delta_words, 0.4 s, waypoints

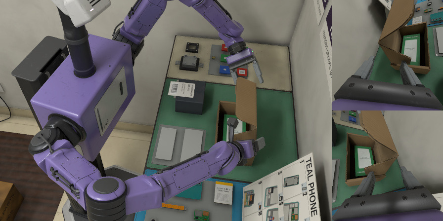R 264 940 634, 56 57 61, 81 -53 -24, 72. L 305 940 896, 33 56 -76, -84 54 3, 72. Base. Camera 1107, 0 77 63, 100 0 0

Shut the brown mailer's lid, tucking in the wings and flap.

R down 4 away 27 tipnear 1 ccw 23 close 19 L left 7 down 4 near 25 tipaway 1 cw 23 close 17 B500500500
